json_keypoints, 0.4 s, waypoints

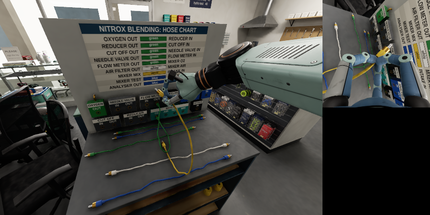R 453 49 357, 62 53 -57, 76 -58 29, 1, tips 0 -7 134, 5 5 128, -7 9 134. Base. Head -17 32. Camera 69 183 562, 81 -25 -53, -30 -95 0
{"arm": {"points": [378.7, -14.5, 426.2, 445.3, 55.5, 354.3, 461.3, 43.3, 360.3], "thumb": [0.0, -7.0, 133.7], "index": [5.3, 4.6, 127.7], "middle": [-6.9, 9.2, 134.1]}, "base": [0.0, 0.0, 0.000], "head": [-0.303, 0.553]}

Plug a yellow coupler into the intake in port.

{"arm": {"points": [391.8, -116.9, 358.8, 456.1, -67.3, 269.1, 476.3, -90.3, 276.3], "thumb": [0.0, 13.0, 116.5], "index": [-8.6, -5.3, 114.5], "middle": [15.9, -9.8, 107.8]}, "base": [0.1, 0.0, 0.000]}
